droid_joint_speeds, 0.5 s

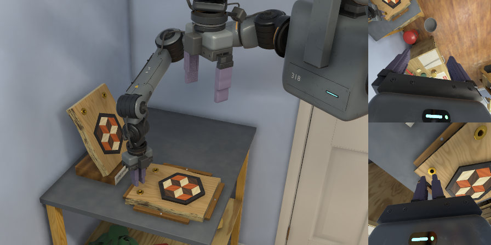R joints 70 50 -98 82 -65 -9 24, 486 -347 931, 0 0 -100, -99 -13 0, 16. L joints 146 -5 -139 64 -80 72 139, 530 72 1472, 0 0 -100, 0 100 0, 94. Torso joints 743. Base. Camera 1003 701 1839, -48 -72 -50, -84 55 2

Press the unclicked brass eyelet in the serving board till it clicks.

[0.21, -0.37, 0.03, -0.47, -0.22, 0.17, -0.06, 0.02, 0.00, 0.00, 0.01, 0.00, 0.00, 0.00, 0.00, 0.00, 0.000, 0.000, 0.000, 0.000]
